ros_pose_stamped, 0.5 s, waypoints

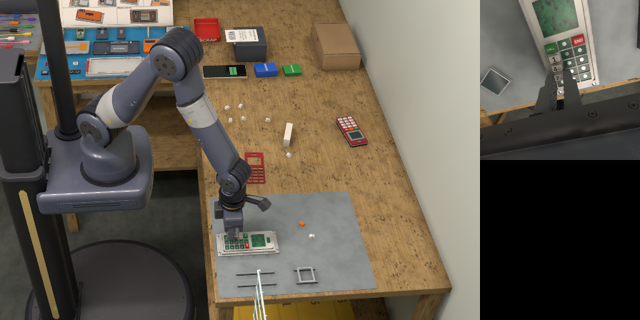R 378 -210 32, -1 1 -100, 0 -100 -1, 12. Base. Camera 223 -1339 1410, 11 71 -70, 99 -11 4
pose: {position: {x: 0.3785, y: -0.2105, z: 0.0317}, orientation: {x: -1.000, y: 0.001, z: 0.004, w: 0.003}}
gripper: {position: 0.0123}
base: {forward: 0.0000, left: 0.0000, turn_left: 0.000}

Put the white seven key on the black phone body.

pose: {position: {x: 0.3785, y: -0.2105, z: 0.0317}, orientation: {x: -1.000, y: 0.001, z: 0.003, w: 0.003}}
gripper: {position: 0.0273}
base: {forward: 0.0004, left: -0.0002, turn_left: -0.001}
